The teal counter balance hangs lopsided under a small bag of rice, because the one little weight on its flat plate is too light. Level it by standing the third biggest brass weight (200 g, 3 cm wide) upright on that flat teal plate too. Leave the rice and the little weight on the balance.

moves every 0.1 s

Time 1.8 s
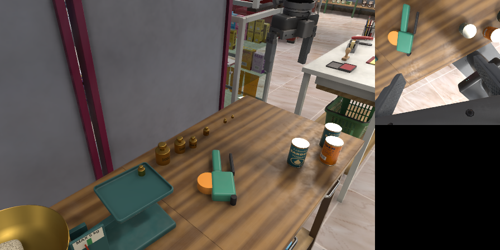C533 R565570427499600501588500548110e654522381

R500500500500500500496
R497504502500499501500
R493511506500497502492
R486521512500493504500
R481531516501489507495
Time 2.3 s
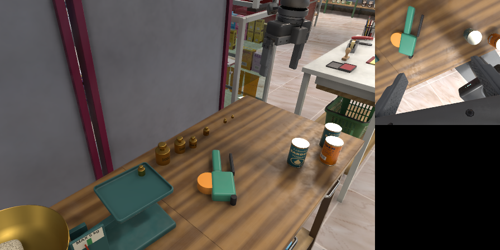C533 R561576430495600501584504554097e653522382

R477536519501487509500
R477536520502486510496
R477535521502485510500
R478532519503484511496
R482527515503487509500e498504518
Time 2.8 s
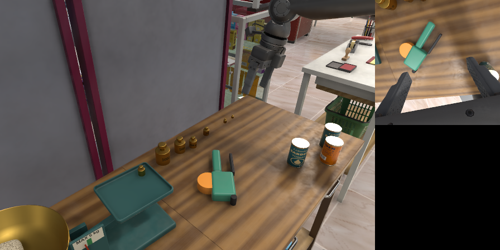C533 R549594440477597501565515574089e647524388

R488518510502491506500e505503523
R492512508502494505500e509503525
R493509506501495504500e509504524
R493509506501495504500e509504524
R493510506501495504496e508505524
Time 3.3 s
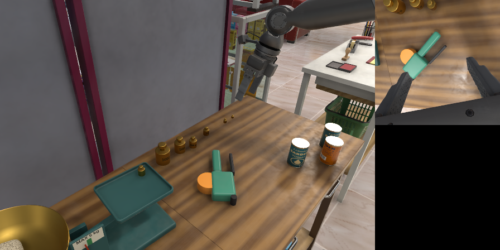C533 R545601444470595500556517581089e651526400

R489516509503492506500e510510535
R484523514504488509492e513517550
R481528517505486511500e514524559
R479528516506486511496e512529559
R478529516507486511500e508534557
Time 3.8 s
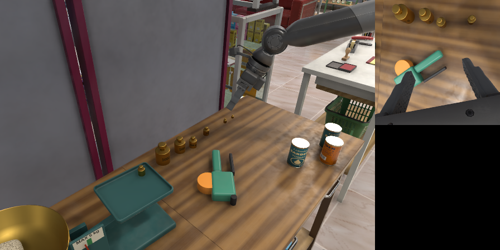C533 R536613451455589500534517593077e656536425

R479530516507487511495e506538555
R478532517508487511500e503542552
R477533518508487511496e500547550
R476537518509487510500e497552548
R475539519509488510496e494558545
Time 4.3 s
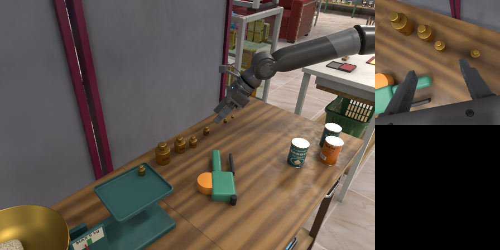C533 R524631460439579500508506599064e657559452

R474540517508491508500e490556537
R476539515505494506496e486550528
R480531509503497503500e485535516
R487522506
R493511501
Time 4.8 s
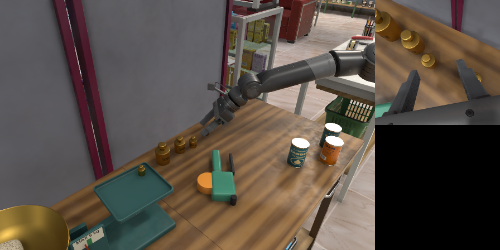C533 R513647466434575500500500600060e651581465

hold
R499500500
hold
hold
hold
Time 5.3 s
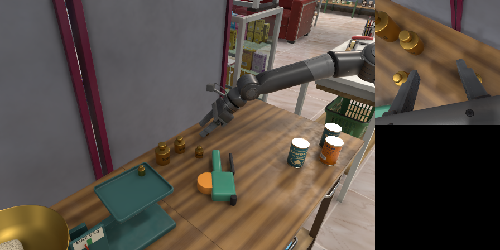C533 R513647466434575500500500600060e650581465

hold
R502500492500500501514
R503500483
R503502473
R502505466
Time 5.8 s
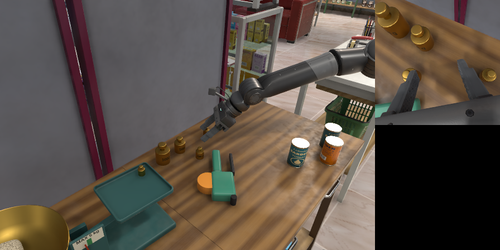C533 R514648458433574500500500600067e650577463

R500510464
R497515466
R494517475500499499500
R492517484e483502496
R492515494500500500500e487506499
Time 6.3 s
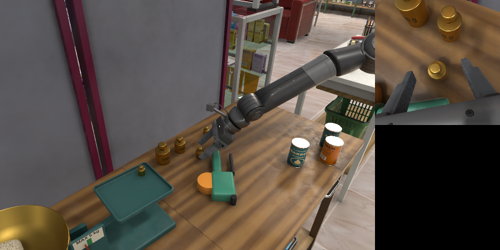C533 R512656445434575500499500600074e642570457

R493511497
R496506499
hold
R500500500
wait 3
R500500500500500500460
R500500500500500500460
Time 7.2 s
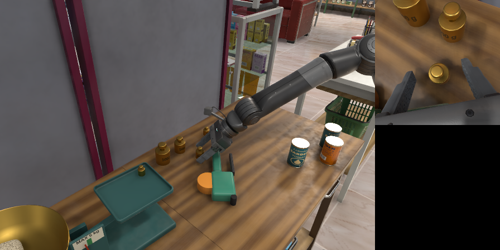C533 R510658444433575500500500600074e639571456

R500500500500500500460
hold
R500499500500500500460
R500499500500500500460
R500500500500500500460
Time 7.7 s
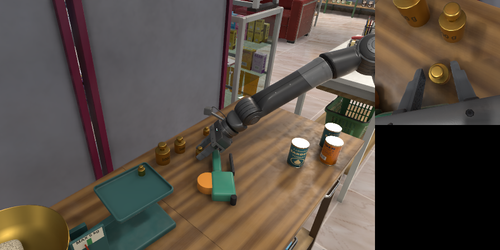C533 R510658444433575500500500600037e639571456

R500500500500500500463
hold
hold
hold
hold
R500495499
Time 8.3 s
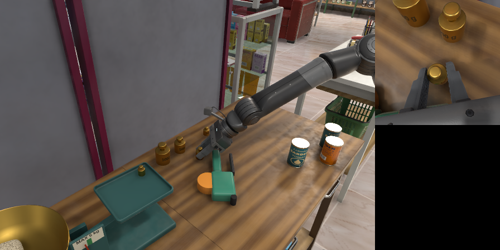C533 R510658444433575500500500600028e639571456

R500486499
R498473497
R496461493
R493454487
R490451483e501488491
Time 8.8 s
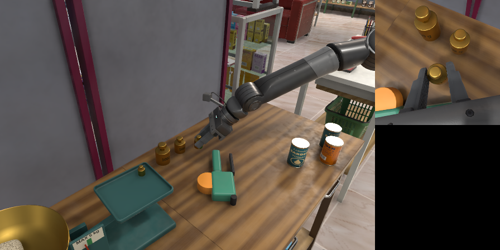C533 R508641440434575500500500600028e642567454

R486453477
R484455472
R482458468500499500500
R481462466
R479466463
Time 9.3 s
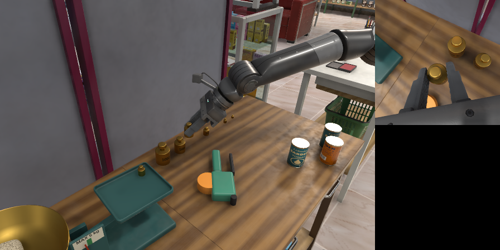C533 R499620425434575499499500600028e636560447

R478469461
R477473459
R476477457500499501500e473496479
R475482455e471499479
R474486455
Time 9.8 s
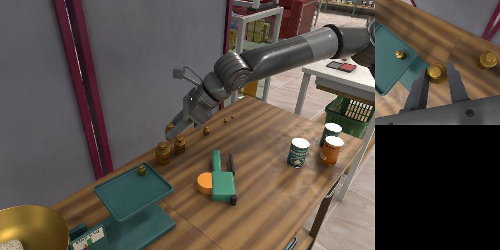C533 R487608402433575499498500600028e623556435

R474489454
R474493453
R474499453
R474504453500499500500e466511473
R475510456e467514475
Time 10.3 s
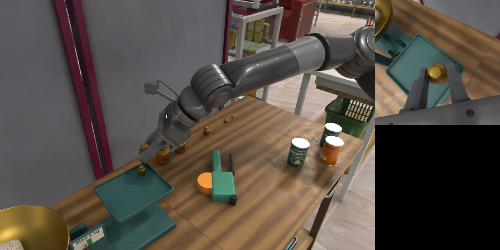C533 R473607378434575498497500600028e606558420

R478515460e471514476
R483516468
R489515479
R494510489
R498504495
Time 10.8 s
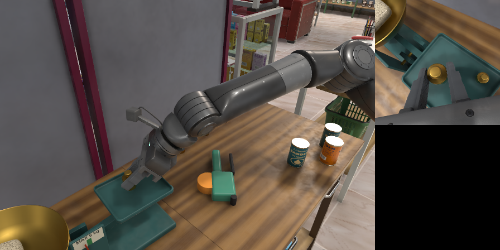C533 R466614366433574498497500600028e596564412

R500500499
hold
hold
R500505500
R499511501
R499514501
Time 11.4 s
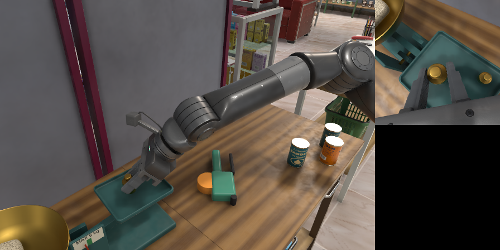C533 R466617366433575498497500600028e595564412

R500512500
R501511499
R501509500
R501508501
R501509501
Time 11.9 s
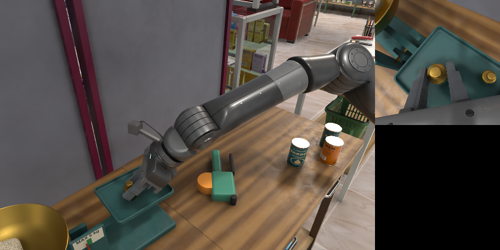C533 R466623366433574498497500600028e595565412

R501509500
R500508500
R500506500
R500503500
hold
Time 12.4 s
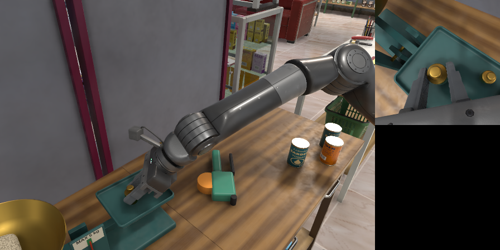C533 R466626366433574498497500600028e594566412

hold
hold
R500499500500500500519
hold
hold
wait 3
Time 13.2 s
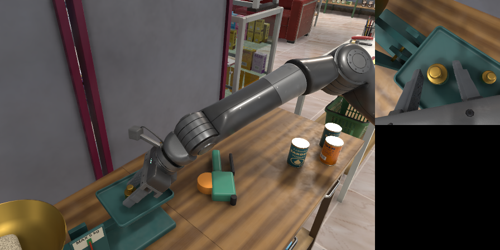C533 R466625366433574498497500600047e594566412

R501499500
R505491500
R510480500500500499500e509492504
R518467500e516484506
R525460501500500499500
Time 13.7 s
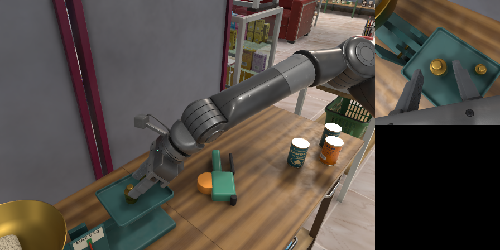C533 R472616366434575498497500600047e598562413

R531457501500500499500
R531461501500500498500
R526470501
R518480501
R509490500
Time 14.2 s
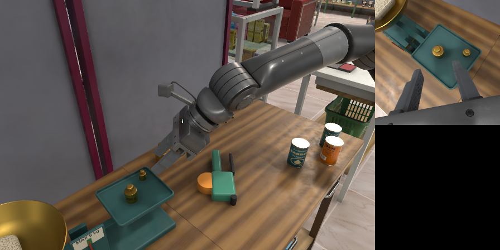C533 R485600367435576498497500600047e611550415

R503496499
R500500500
hold
hold
hold
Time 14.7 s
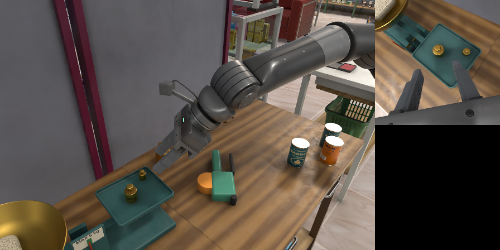C533 R485600367435576498497500600047e612550415

hold
hold
hold
hold
hold
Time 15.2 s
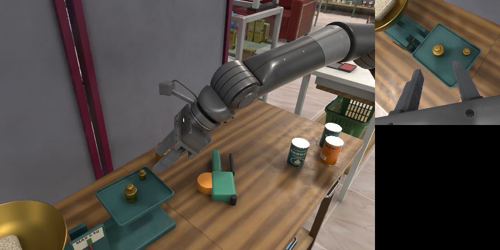C533 R485600367435576498497500600047e612550415

done
